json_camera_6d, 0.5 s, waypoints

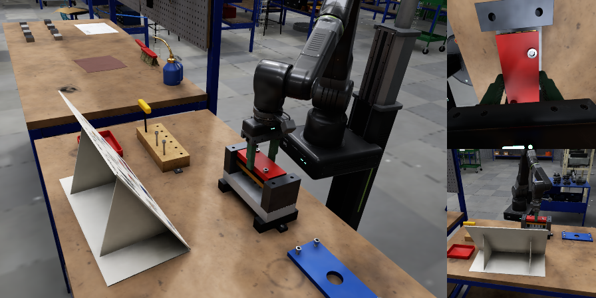R 97 32 915, -6 86 51, -86 22 -46, 56. Base. Camera 624, 6 -86 -51
{"arm": {"position": [0.097, 0.032, 0.915], "rotation": [0.505, 0.470, -0.724, -0.861, 0.216, -0.460], "gripper": 0.056}, "base": [0.000, 0.000, 0.000]}

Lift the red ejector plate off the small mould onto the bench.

{"arm": {"position": [0.080, -0.006, 0.880], "rotation": [0.505, 0.468, -0.725, -0.861, 0.214, -0.461], "gripper": 0.046}, "base": [0.000, 0.000, 0.000]}
